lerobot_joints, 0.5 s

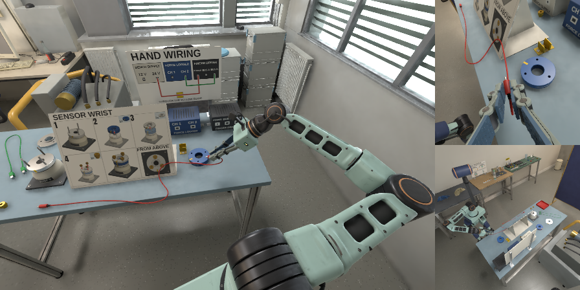R joints 95 95 96 117 120 -65 -46, 455 -87 124, 32 63 -71, 89 -45 0, 11. Torso joints 378. Base. Camera -5 102 667, 65 -28 -70, -40 -92 0
{"j1.pos": 95.2, "j2.pos": 94.8, "j3.pos": 96.3, "j4.pos": 117.4, "j5.pos": 119.6, "j6.pos": -64.7, "j7.pos": -46.5, "grip.pos": 8, "t1.pos": 378.2, "forward.pos": 0.0, "left.pos": 0.0, "turn_left.pos": 0.0}

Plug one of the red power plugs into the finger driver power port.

{"j1.pos": 100.6, "j2.pos": 93.5, "j3.pos": 90.5, "j4.pos": 121.0, "j5.pos": 106.8, "j6.pos": -51.5, "j7.pos": -28.2, "grip.pos": 0, "t1.pos": 378.4, "forward.pos": 0.0, "left.pos": 0.0, "turn_left.pos": 0.0}
